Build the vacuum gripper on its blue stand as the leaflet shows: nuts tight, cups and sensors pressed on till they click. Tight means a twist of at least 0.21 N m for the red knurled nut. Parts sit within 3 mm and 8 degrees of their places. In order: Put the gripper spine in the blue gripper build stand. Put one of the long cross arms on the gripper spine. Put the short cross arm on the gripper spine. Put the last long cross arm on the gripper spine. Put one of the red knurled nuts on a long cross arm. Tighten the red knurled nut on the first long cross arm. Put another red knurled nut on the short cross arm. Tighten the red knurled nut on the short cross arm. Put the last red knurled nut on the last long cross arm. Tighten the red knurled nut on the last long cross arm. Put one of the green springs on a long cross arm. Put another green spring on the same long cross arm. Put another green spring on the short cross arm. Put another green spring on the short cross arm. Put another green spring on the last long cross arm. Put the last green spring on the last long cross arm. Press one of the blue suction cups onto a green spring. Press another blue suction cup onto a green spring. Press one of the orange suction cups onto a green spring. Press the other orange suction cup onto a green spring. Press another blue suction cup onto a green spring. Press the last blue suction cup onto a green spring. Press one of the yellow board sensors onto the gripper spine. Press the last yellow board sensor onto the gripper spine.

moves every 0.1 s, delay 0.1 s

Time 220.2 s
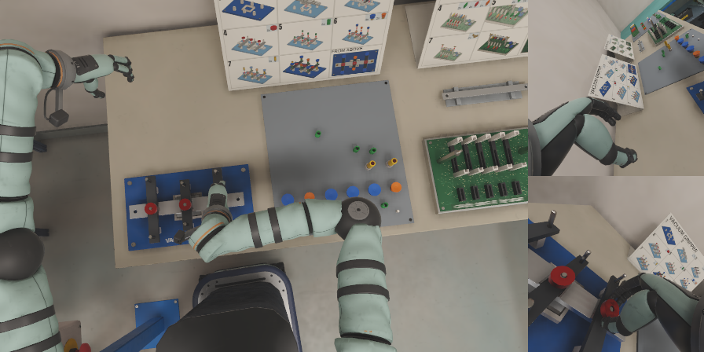C580 R471745277500600500504500600025t511520605i520558605m505557605e545696261 L425687328500600500421500438050t513492605i520429606m505429606e399661245

R500499499500466500500t501498500i500503500m500503500e528493499
R501499499500452500500m500503500
R502498499500446500500t500498500m500501500
R502498499499445500500t500499500m500501500
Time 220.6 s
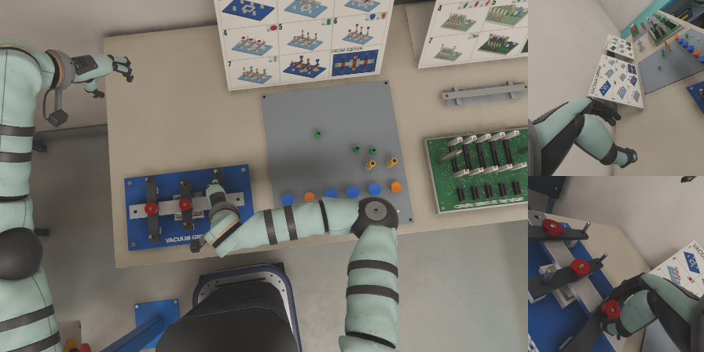C580 R471746277501600500460501592030t512518605i520561605m505560605e554693260 L425687328500600500421500438050t513492605i520429606m505429606e399662245

R501499499499445500500t501499500
R500498499499447501500t501500500e506465506
R500498500499452501500
R500497502499455501500e491494504
